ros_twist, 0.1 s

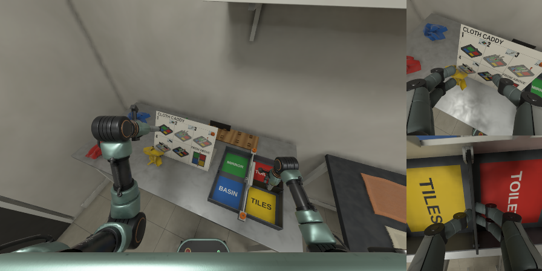R 429 -360 864, 3 -2 -100, 92 -38 4, 0, tips 0 -9 145, 12 7 146, -12 8 146. L 545 238 1192, 69 0 -72, 0 -100 0, 59, tips 0 39 146, 12 -38 147, -12 -38 147. Base. Head 0 49. Camera 131 0 1620, 66 0 -75, 0 -100 0

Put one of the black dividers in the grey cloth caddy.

right_twist: {linear: {x: 0.000, y: 0.000, z: 0.000}, angular: {x: 0.00, y: 0.00, z: 0.00}}
right_gripper: {position: 0.000}
right_thumb: {thumb_x: 0.000, thumb_y: -0.206, thumb_z: 0.102}
right_index: {index_x: 0.000, index_y: 0.164, index_z: 0.074}
right_middle: {middle_x: 0.000, middle_y: 0.157, middle_z: 0.064}
left_twist: {linear: {x: 0.000, y: 0.000, z: 0.000}, angular: {x: 0.00, y: 0.00, z: 0.00}}
left_gripper: {position: 0.060}
left_thumb: {thumb_x: 0.000, thumb_y: 0.000, thumb_z: 0.000}
left_index: {index_x: 0.000, index_y: 0.000, index_z: 0.000}
left_middle: {middle_x: 0.000, middle_y: 0.000, middle_z: 0.000}
cmd_vel: {linear: {x: 0.000, y: 0.000}, angular: {z: 0.00}}
head: {pan: 0.00, tilt: 0.00}
